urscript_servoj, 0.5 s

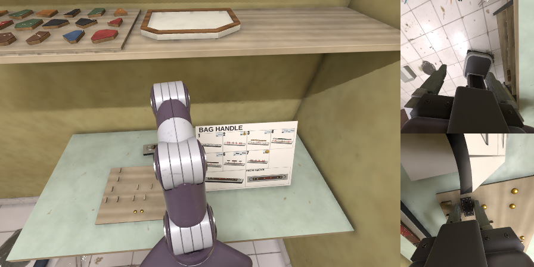R joints 52 28 37 102 0 13 98, 262 -446 29, 0 0 -100, -50 86 0, 33. L joints 5 3 34 106 0 37 -5, 381 218 182, 0 0 -100, 0 -100 0, 94. Torso joints 732. Base. Head -64 47. Camera -23 -73 788, 30 -61 -73, -90 -44 0
servoj([0.9059, 0.4950, 0.6454, 1.7820, 0.0050, 0.2222, 1.7018]) # right
rq_move(164) # right
servoj([0.0933, 0.0479, 0.5914, 1.8515, 0.0007, 0.6518, -0.0939]) # left
rq_move(0) # left
set_torso([0.732])
set_base([0.000, 0.000, 0.0000])
set_head([-1.1138, 0.8149])

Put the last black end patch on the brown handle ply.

servoj([0.9025, 0.4936, 0.6471, 1.7834, -0.0052, 0.2167, 1.7078]) # right
rq_move(181) # right
set_base([0.000, 0.000, -0.0002])
